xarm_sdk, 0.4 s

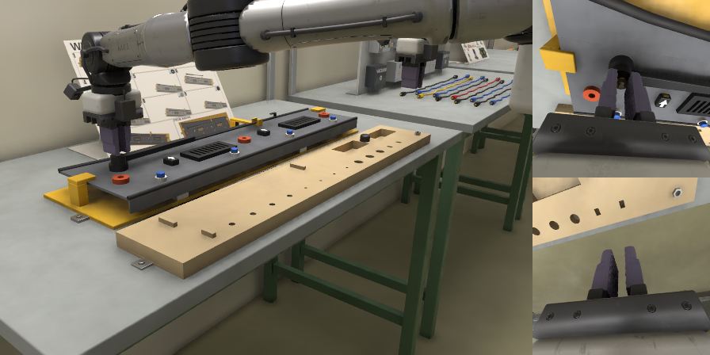R 430 -240 154, 0 0 -100, 0 -100 0, 13. L 690 404 71, 0 0 -100, 9 -100 0, 14. Base. Camera -137 873 344, 64 -69 -34, -73 -69 2
right.set_servo_cartesian([430.4, -240.2, 153.7, 179.9, 0.1, -0.1])
right.set_gripper_position(117)
left.set_servo_cartesian([690.3, 403.6, 70.9, -180.0, 0.1, 5.0])
left.set_gripper_position(125)
base.move(0.0, 0.0, 0.0)

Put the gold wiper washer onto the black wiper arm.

right.set_servo_cartesian([430.2, -239.8, 153.3, 180.0, 0.1, -0.1])
left.set_servo_cartesian([691.1, 404.2, 68.5, -179.9, 0.1, 5.0])
left.set_gripper_position(1)
base.move(0.0, 0.1, 0.0)
